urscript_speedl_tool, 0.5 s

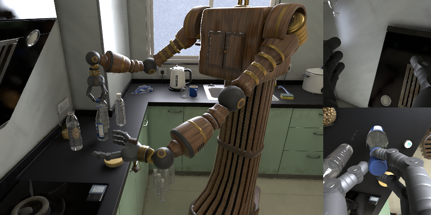R -365 454 1195, 0 100 0, 95 0 30, 27, tips 0 -22 144, 23 4 145, 0 22 147, -23 4 145. L -213 468 736, -93 0 38, -38 0 -93, 112, tips 0 65 145, 23 -64 147, 0 -64 147, -23 -64 147. Camera 714, 0 39 92, 100 1 0

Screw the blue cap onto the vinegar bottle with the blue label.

speedl(in_tool([0.003, -0.002, 0.025, 0.00, 0.00, 0.00]), a=5) # right
rq_move(230) # right
set_thumb([0.000, 0.000, 0.000]) # right
set_index([0.000, 0.000, 0.000]) # right
set_middle([0.000, 0.000, 0.000]) # right
set_ring([0.000, 0.000, 0.000]) # right
speedl(in_tool([0.000, 0.000, 0.004, 0.00, 0.00, 0.00]), a=5) # left
rq_move(29) # left
set_thumb([0.000, 0.000, 0.000]) # left
set_index([0.000, 0.000, 0.000]) # left
set_middle([0.000, 0.000, 0.000]) # left
set_ring([0.000, 0.000, 0.000]) # left
